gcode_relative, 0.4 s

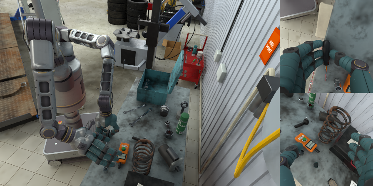R 373 -769 1057, 81 -6 -59, 20 -91 37, 164, tips 0 -98 232, 37 94 235, 0 94 235, -37 95 235. L 363 -514 849, 1 0 -100, 98 -20 1, 20, tips 0 24 230, 37 -24 234, 0 -24 234, -37 -23 234. Camera 374 -1330 1961, 19 74 -65, 98 -19 7

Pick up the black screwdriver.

T1 G91 G1 X0.0 Y0.0 Z0.0 A0.0 B0.0 C0.0 S164.7
T2 G91 G1 X0.6 Y-0.2 Z15.2 A-0.1 B0.4 C0.2 S5.0
